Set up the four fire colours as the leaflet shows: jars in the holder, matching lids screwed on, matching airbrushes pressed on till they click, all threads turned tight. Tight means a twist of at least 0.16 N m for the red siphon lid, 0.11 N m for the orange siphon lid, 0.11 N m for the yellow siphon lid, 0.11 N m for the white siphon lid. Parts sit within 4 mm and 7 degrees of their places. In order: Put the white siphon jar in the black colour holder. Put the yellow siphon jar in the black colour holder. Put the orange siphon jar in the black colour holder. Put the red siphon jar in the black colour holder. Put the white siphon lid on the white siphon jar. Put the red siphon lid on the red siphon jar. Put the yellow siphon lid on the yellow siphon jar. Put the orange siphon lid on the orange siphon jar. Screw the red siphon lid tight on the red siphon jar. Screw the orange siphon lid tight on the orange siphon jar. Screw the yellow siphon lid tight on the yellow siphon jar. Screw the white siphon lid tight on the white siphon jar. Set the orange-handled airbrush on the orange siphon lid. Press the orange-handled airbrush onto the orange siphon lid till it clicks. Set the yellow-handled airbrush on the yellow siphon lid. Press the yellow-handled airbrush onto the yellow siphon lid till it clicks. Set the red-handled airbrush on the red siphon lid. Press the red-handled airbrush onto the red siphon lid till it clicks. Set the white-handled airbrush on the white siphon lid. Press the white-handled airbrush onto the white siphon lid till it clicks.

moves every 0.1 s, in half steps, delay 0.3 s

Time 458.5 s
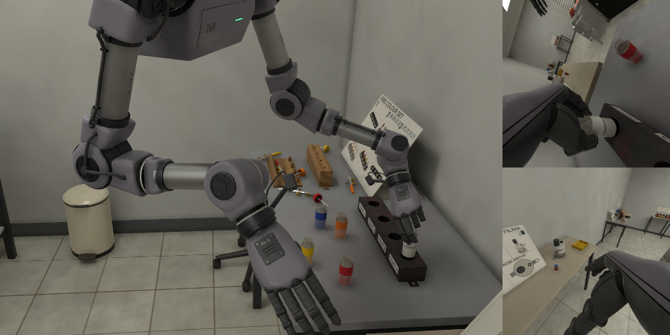C525 R536629404545588514529500404096t515488623i526605624m505606625r484606622l460602603e439599465 L617680532543589488524501597029t515476624i522431625m505433626r488458556l472461551e534598571

L500502500502500501500
L501502498503500504500t500489498r500499500l500499499
L499504497503500504500
L501508498
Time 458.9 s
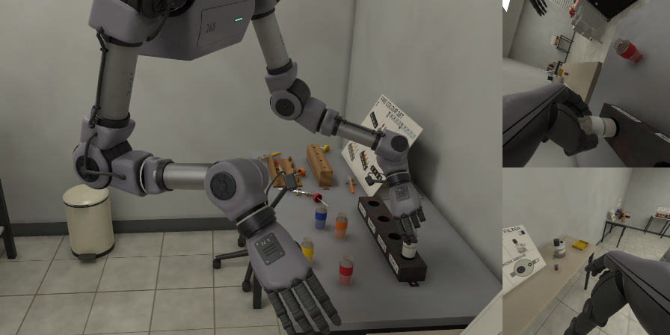C525 R536629404545588514529500404096t515488623i526605624m505606625r484606622l460602603e439599464 L617680532543589489524500597029t515476624i522431625m505433626r488458556l472461551e534598570

L498510499
L500508500
L499508502
L502508501
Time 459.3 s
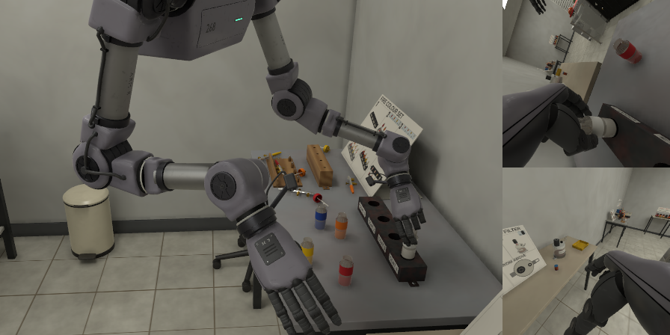C525 R536629404545588514529500404096t515488623i526605624m505606625r484606622l460602603e439599464 L617681532542590490524500597029t515476625i522431625m505433626r488457556l472460550e536598569

L502506501
hold
hold
L500500500
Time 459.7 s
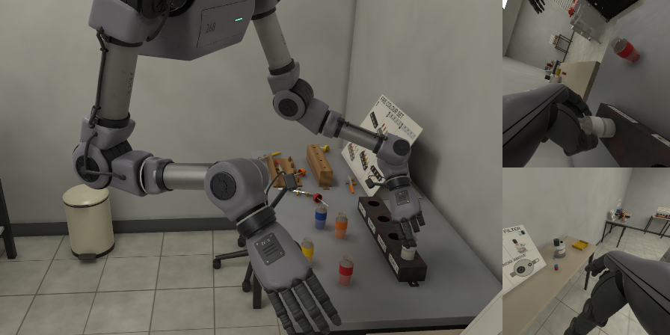C525 R536629404545588514529500404096t515488623i526605624m505606625r484606622l460602603e439599464 L617683532542590490524500597029t515476625i522431625m505433626r488457556l472460550e537598568

hold
L500506500
L500516500
L500526500
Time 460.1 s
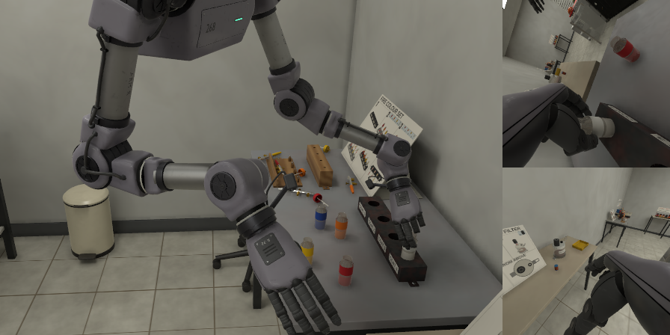C525 R536629404545588514529500404096t515488623i526605624m505606625r484606622l460602603e439599464 L617683532542590490524500597029t515476625i522431625m505433626r488457556l472460550e537598568

L498528499
L500526500
L500528500
L500522500
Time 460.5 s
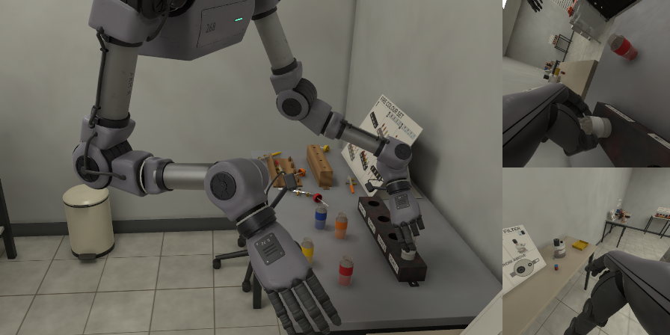C525 R536629404545588514529500404096t515488623i526605624m505606625r484606622l460602603e439599465 L617687532542590490524500597029t515476625i522431625m505433626r488457556l472460550e540596566

hold
hold
hold
hold
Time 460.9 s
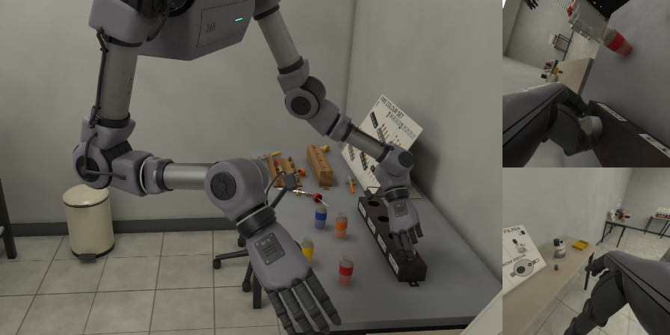C525 R537629404545588514529500404096t515488623i526605624m505606625r484606622l460602603e439599465 L617692532542590490524500597029t515476625i522431625m505433625r488457556l472460550e544595564

Lt501494499i500503499m500503499
Lt499500500i500501500m500501500
Lt500501500i500499500m500499500
Li500499500
